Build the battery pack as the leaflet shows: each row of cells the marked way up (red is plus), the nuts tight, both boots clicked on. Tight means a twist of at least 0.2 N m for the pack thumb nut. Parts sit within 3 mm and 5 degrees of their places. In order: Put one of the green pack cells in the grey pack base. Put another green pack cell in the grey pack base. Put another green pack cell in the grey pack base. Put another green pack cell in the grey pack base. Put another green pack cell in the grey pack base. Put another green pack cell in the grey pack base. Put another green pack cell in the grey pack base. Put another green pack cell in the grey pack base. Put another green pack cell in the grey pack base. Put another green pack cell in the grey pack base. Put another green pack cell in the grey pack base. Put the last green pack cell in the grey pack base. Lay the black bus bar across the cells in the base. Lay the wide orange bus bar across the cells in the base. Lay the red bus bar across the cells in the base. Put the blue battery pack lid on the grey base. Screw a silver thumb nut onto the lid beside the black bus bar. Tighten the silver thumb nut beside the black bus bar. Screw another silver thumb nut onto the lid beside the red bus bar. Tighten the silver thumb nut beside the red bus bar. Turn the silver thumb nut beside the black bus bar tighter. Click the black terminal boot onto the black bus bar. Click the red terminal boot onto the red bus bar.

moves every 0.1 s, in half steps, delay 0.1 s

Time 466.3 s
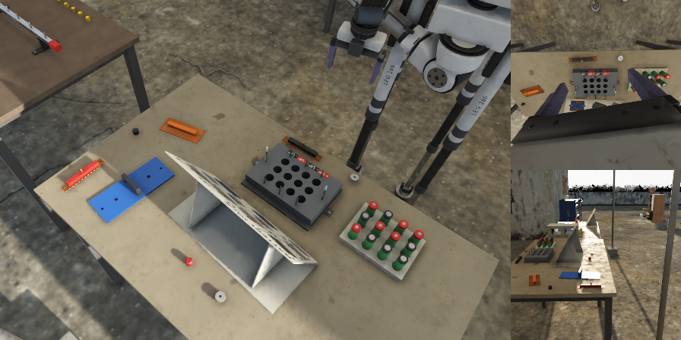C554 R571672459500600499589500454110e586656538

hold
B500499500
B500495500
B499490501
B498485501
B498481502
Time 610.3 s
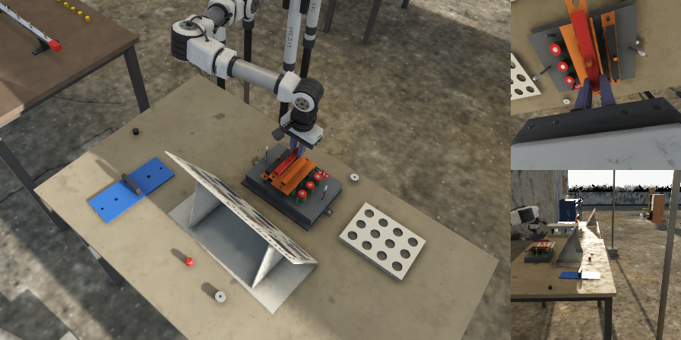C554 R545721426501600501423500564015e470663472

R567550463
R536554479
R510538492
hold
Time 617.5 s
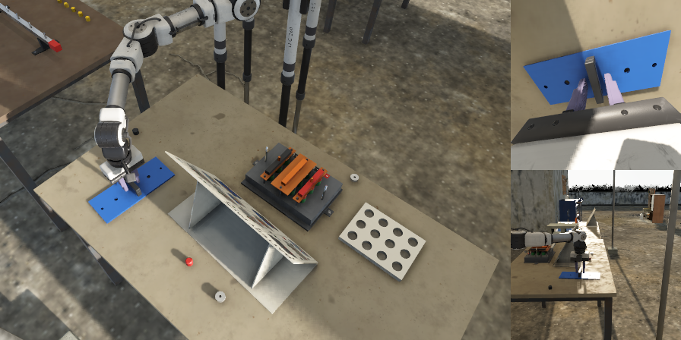C554 R415750418501600500429501429032e420684508

hold
hold
hold
hold
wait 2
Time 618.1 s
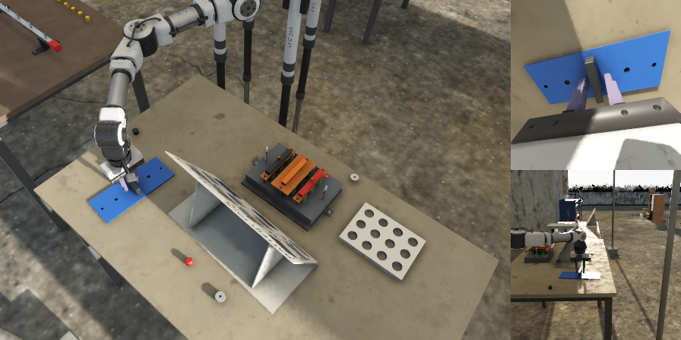C554 R415750418501600500429501429031e420684508

hold
hold
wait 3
R505476506500498500500
R511452515500494500500
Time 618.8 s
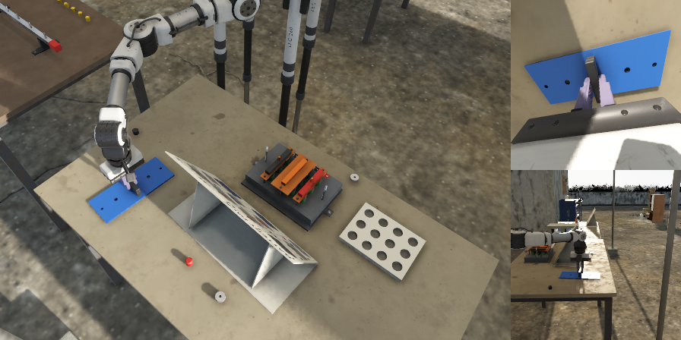C554 R415749418501600500430501429013e420683508

R527432538500486500500
R543428561500480500500
R555428572500478500500
R561430574501476498500e472470566
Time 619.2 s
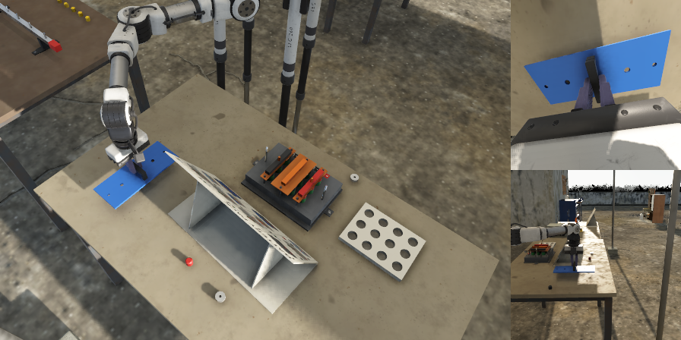C554 R421737426500600499437500422013e415677515

R566434573501474498500
R570436568501472498500
R576436562501468498500
R581436556501466498500
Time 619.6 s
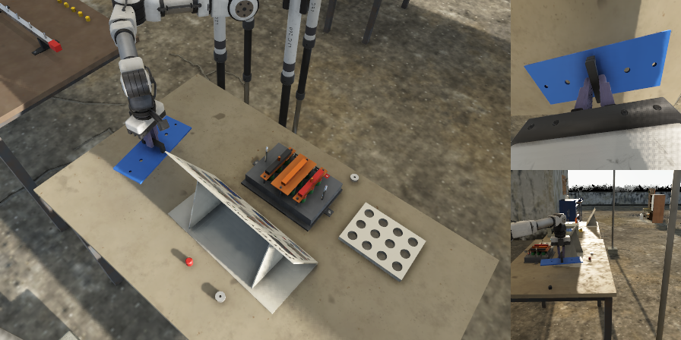C554 R436722442501600499455500411013e410669529

R585440549501464498500
R590442543501462498500
R595448532501462498500
R594452522500462500500
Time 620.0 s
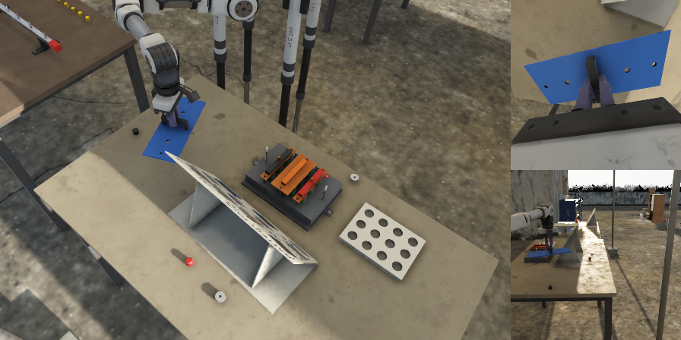C554 R454710451501600500479500402013e410663531

R595460510500460500500
R595464503500460500500
R597470494501460498500
R597474487501462498500
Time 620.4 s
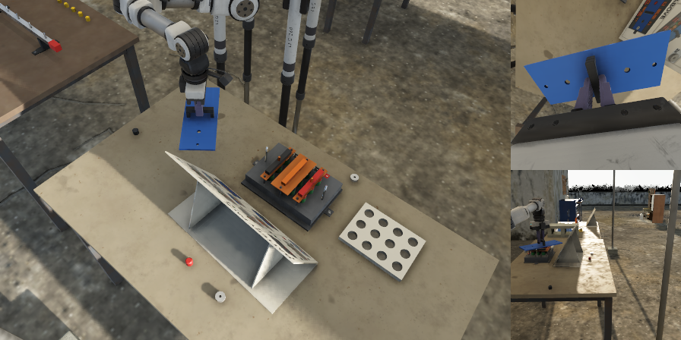C554 R473703452501600500507500400013e415659521

R598480478500462500500
R599484469498460499500
R601488460498460499500
R600492455500462500500
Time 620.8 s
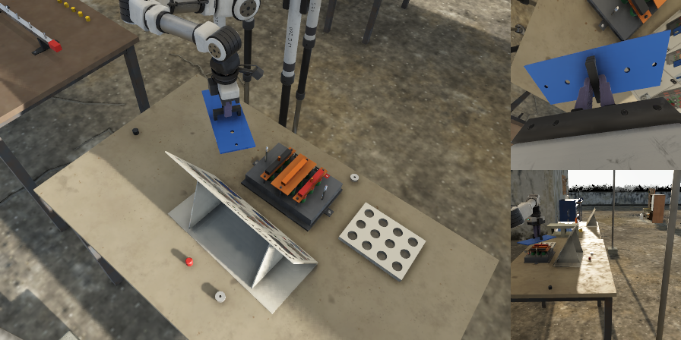C554 R490700448501600500531500405013e422658509

R600498447500464500500
R599502445498466499500
R600506443498468499500
R599512445498470499500
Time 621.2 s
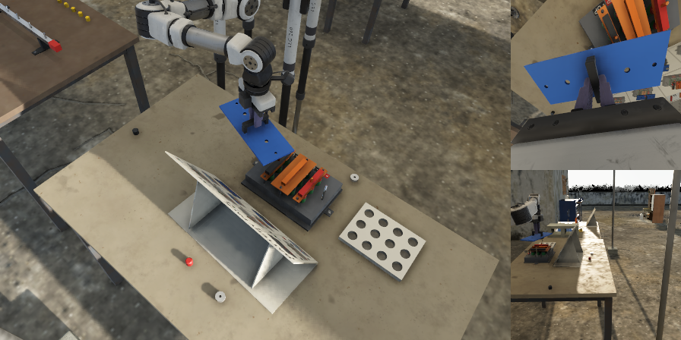C554 R513700436501600501556500417013e441657489

R599520445498472499500
R594532446498474499500
R586552450498476499500
R570568458497478501500
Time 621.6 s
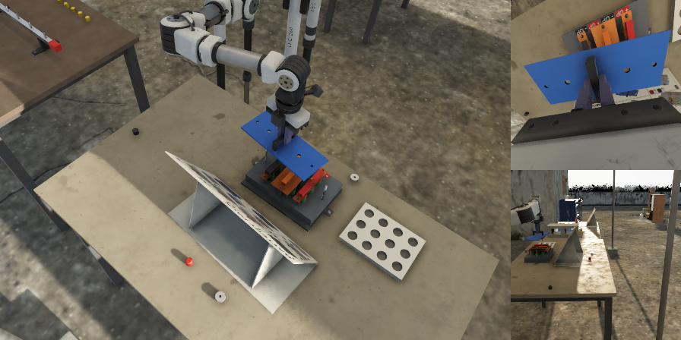C554 R533707425501600501571500429013e459661477

R545572473497484501500
R522562486500488500500
R505538496
hold
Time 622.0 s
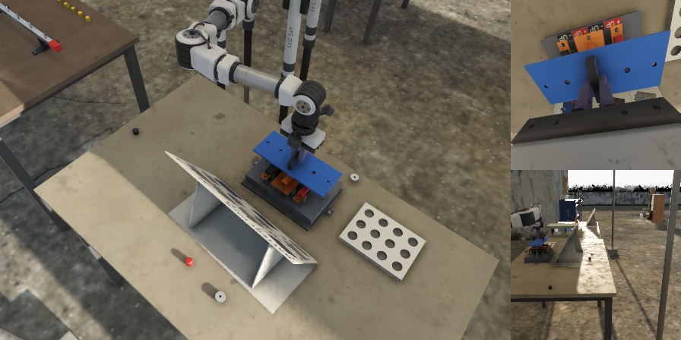C554 R539719422501600501577500436013e464666474

hold
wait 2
R498500499
R498504499499500502500
R498508499
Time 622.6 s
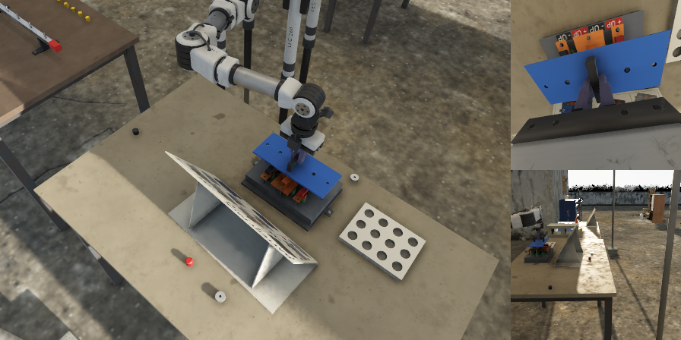C554 R539719422501600500577500436013e464667474

R500508500
R499510502
R499510502
R500510500
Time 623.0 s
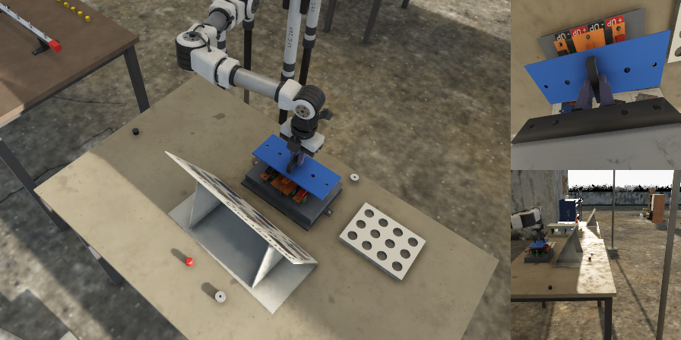C554 R539721422500600500577500436013e464668474

R500510500
R500510500
R500510500
R500510500
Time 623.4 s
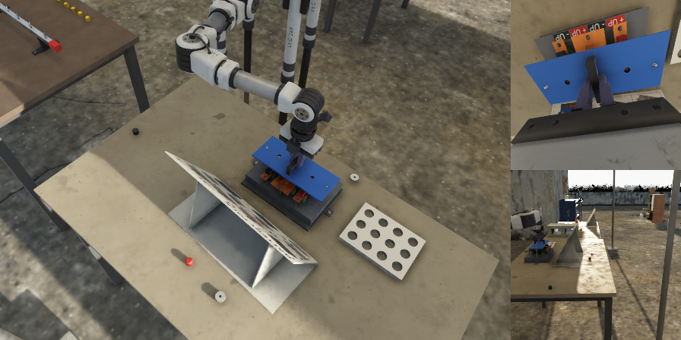C554 R539724422500600500577500436013e464669473

R502510501
R500510500
R500510500
R500510500500500500515
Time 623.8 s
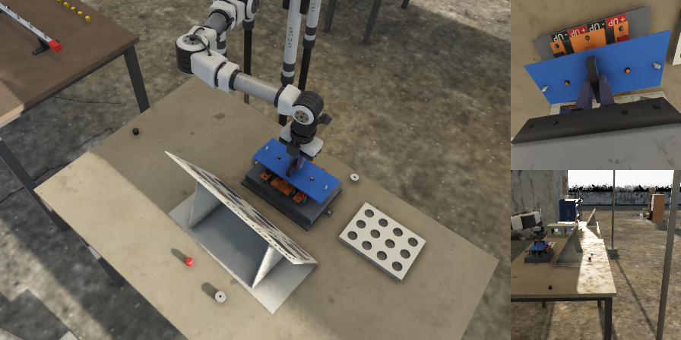C554 R539726422500600500577500436013e464670473

hold
hold
hold
hold
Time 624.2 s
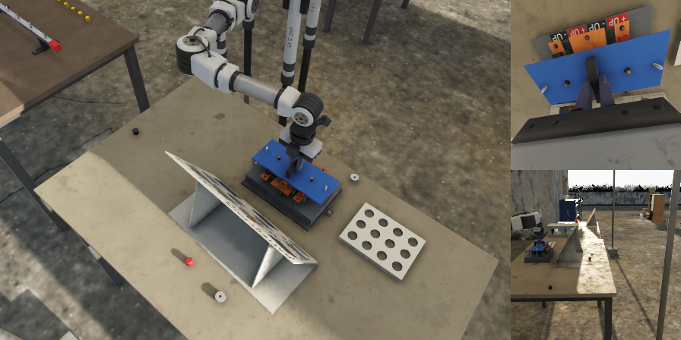C554 R539727422500600500577500436013e464671473

hold
hold
hold
R500478500
R502456501500498500514
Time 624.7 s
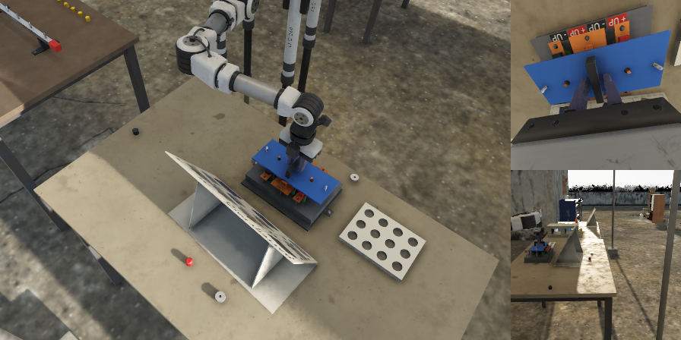C554 R539727422500600500577500436028e464671473

R519450504500496500500
R541464507500492500500
R574488510500486500500
R593504513500482500500
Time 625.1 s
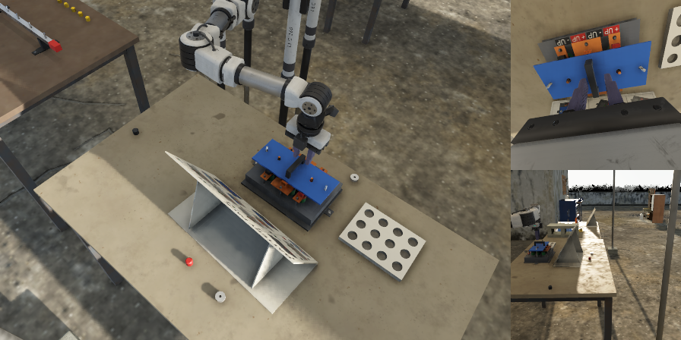C554 R546719423500600500580500440042e470667472

R605518517500476500500
R605524517500472500500
R603532516500468500500
R601538516498468499500
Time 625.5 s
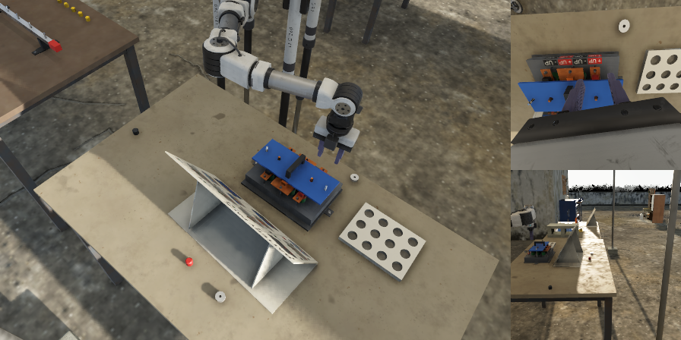C554 R565722426500600500589500454042e483668469

R596550516498468499500
R587560514498472499500
R572578511500476500500
R553584508498480499500
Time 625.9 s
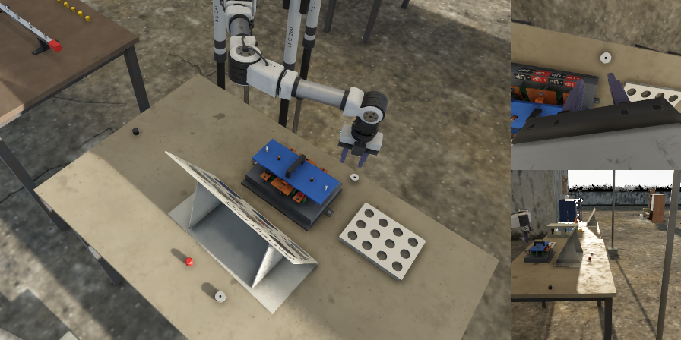C554 R585735429500600500597500475042e503675468

R531580504498484499500
R513562502498490499500
R504536501
hold
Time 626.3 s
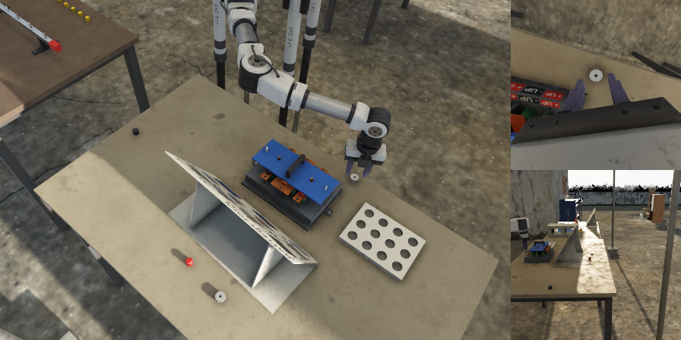C554 R589748430500600500599500483042e507681468

hold
hold
hold
R500510500
R499520502
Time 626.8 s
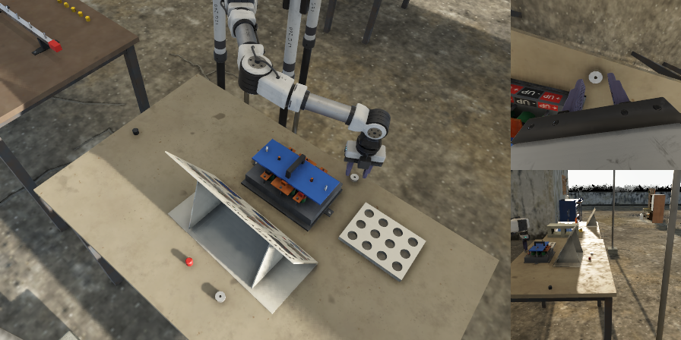C554 R590748430501600499598499483042e507682468

R499526502
R500522500
R500518500
R500512500
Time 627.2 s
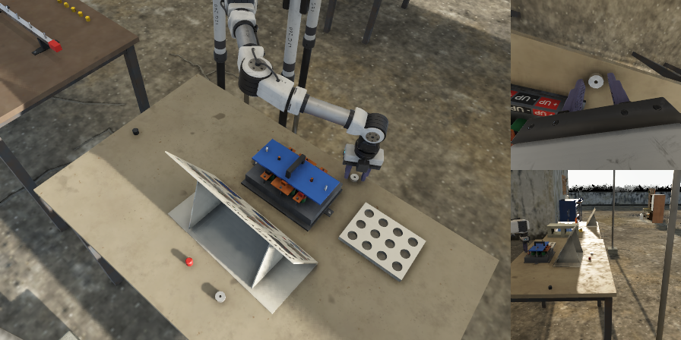C554 R590753430501600499598499483042e507685468

R500506500
hold
R500500500500500500460
R500500500500500500460
R500500500500500500460
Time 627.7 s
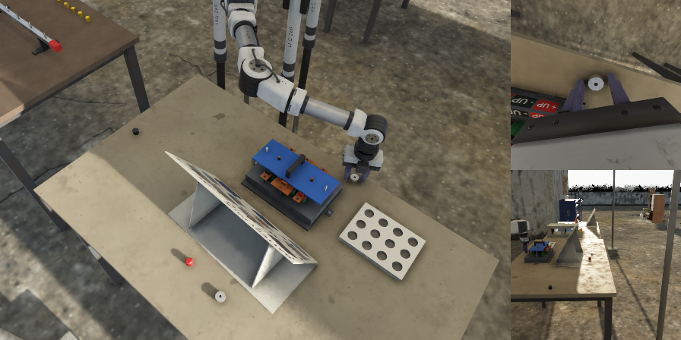C554 R590754430501600499598499483042e507685468

hold
R500500500500500500460
hold
hold
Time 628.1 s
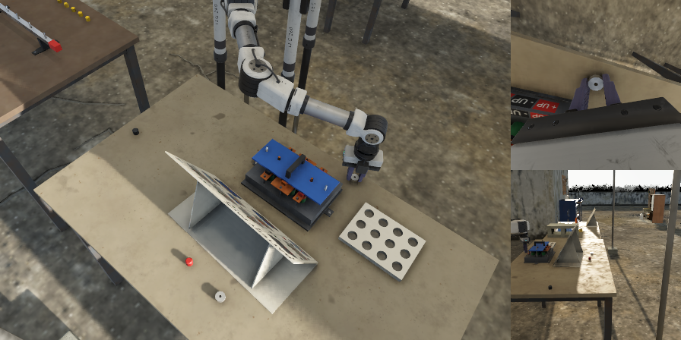C554 R590754430501600499598499483025e507685468

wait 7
R497472501
R493444500
R476416503
R457410506
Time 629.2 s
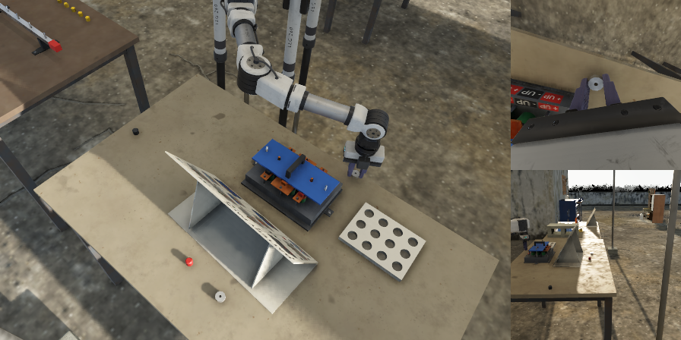C554 R589747430501600499598499483025e506682468

R434410508e429458497
R417422511e414468501
R404436512
R399446513
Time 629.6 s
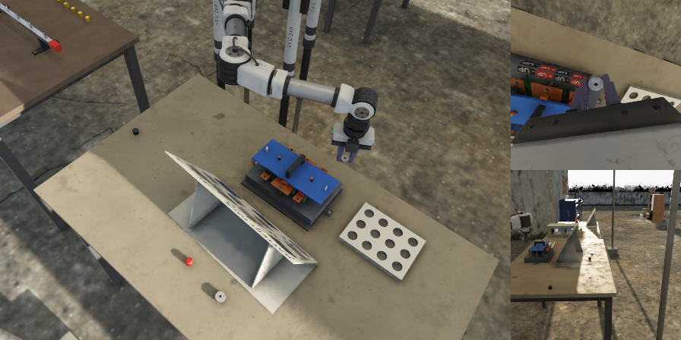C554 R575730432501600499599499483025e493674467

R395454515
R392458515
R389466516
R388470515
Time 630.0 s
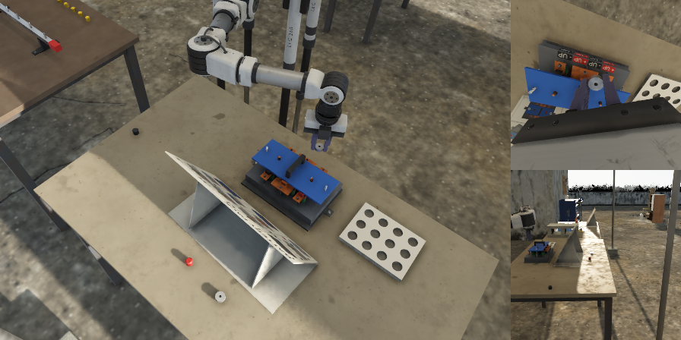C554 R553721435501600499599499483025e472669471

R386476514
R386480514
R389498516
R400516514502500501500
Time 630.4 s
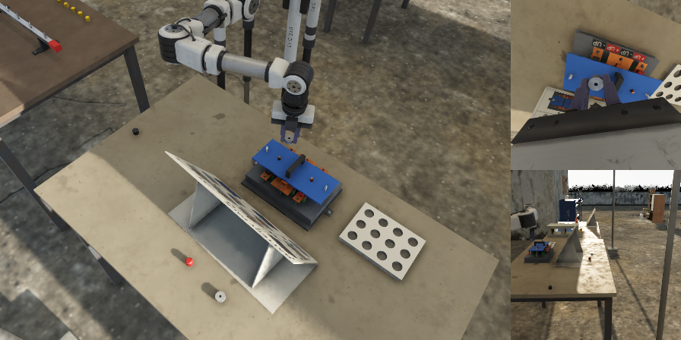C554 R528716438501600499599499483025e448666482

R430536510
R463544504
R489532502
hold
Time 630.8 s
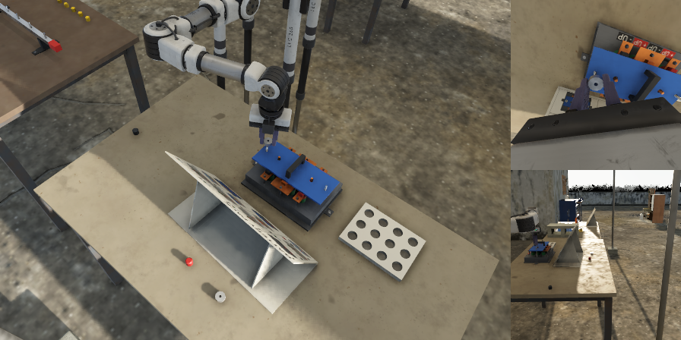C554 R518723439500600499599500483025e440670486

R500500500
R500500500
hold
R500502500
R500506500
R500512500
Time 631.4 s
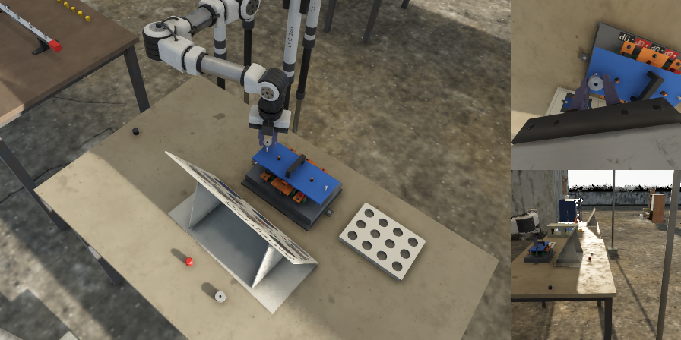C554 R518724439500600499599500483025e440670486

R500514500
R500512500
R500510500
R500512500
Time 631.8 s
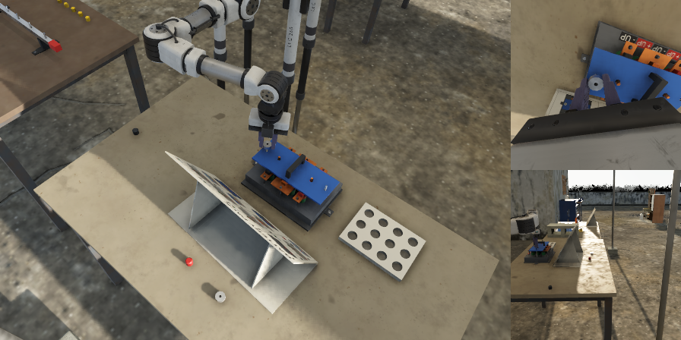C554 R518726439500600499599500483025e440672486

R500512500
R500512500
R500510500
R500510500
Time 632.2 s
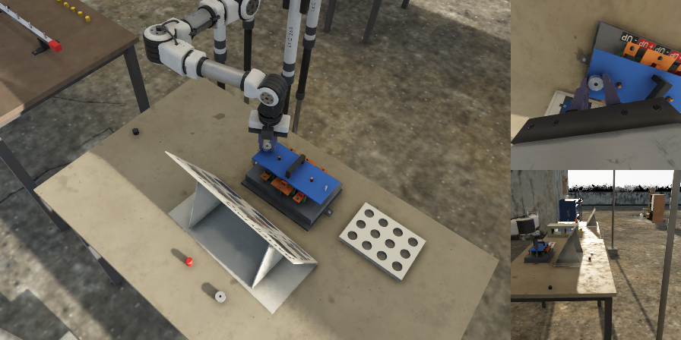C554 R518729439500600499599500483025e440673486

hold
hold
R500502500501514498500
R500502500501550498500
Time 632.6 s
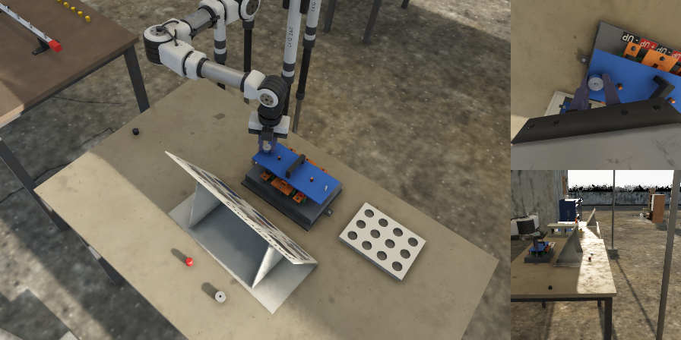C554 R518729439500600499599500483025e440673486

R500504500500582500500
R500504500500596500500
R500502500500598500500
R500502500500600500500
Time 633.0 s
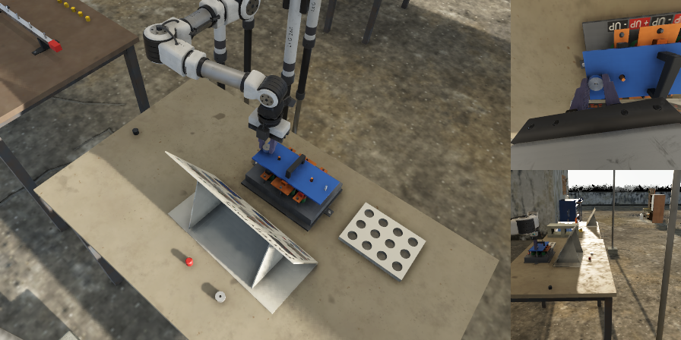C554 R518729439501600499575499434024e440671486

R500504500500600500500
R499504502500598500500
R499502502500598500500
R499502502500598500500
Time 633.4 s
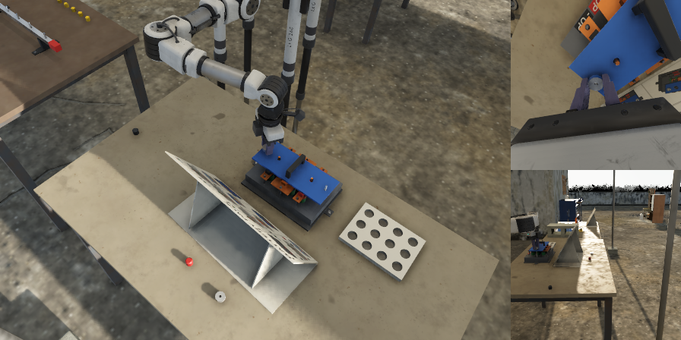C554 R518729439500600499515499401024e440669486

R499502502500598500500
R499504502500598500500
R499504502500600500500
R499502502500600500500
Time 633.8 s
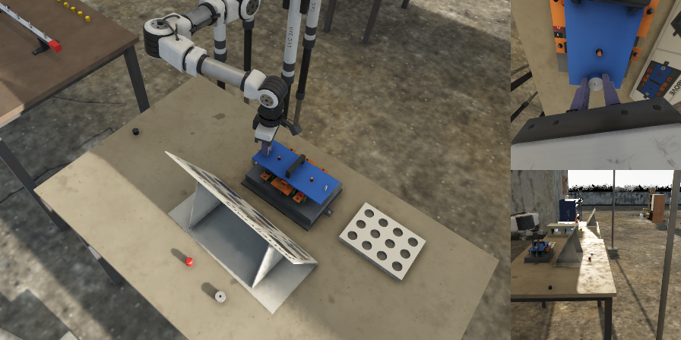C554 R518729439500600500449500414024e441667487

R499502502500598500500
R499504502500598500500
R499504502500598500500
R499502502500600500500
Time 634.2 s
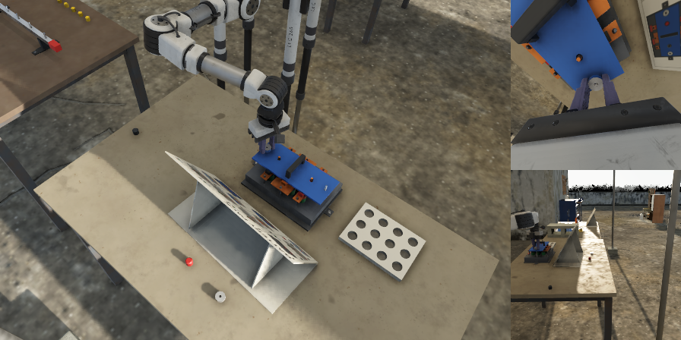C554 R518729439500600500409500458024e441665487

R501502503500600500500
R501504503500598500500
R501504503500598500500
R501502503500598500500
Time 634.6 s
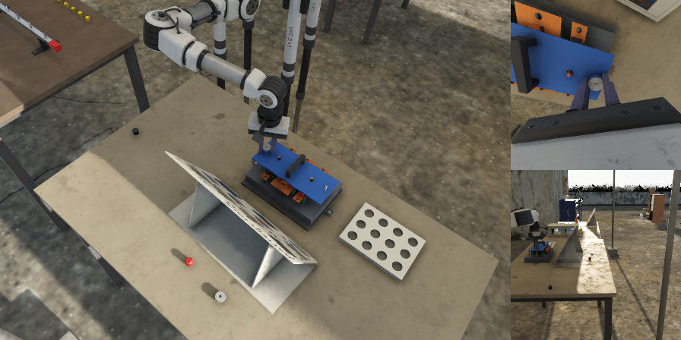C554 R518729439501600500406501534024e442661487

R501502503500598500500
R501504503500598500500
R501504503500598500500
R501502503500600500500
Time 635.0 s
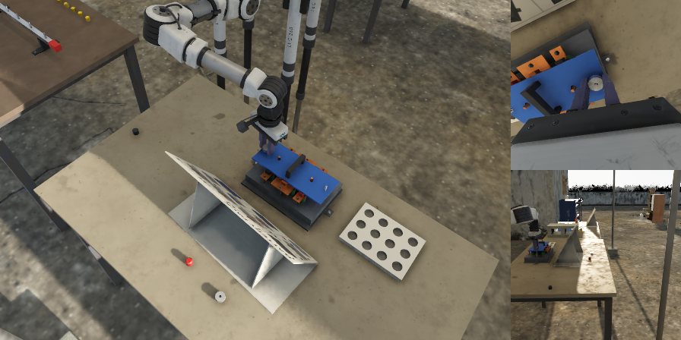C554 R518729439501600499442501581024e442658488

R501502503500600500500
R501504503500598500500
R502504501500570500500
R502504501500534500500
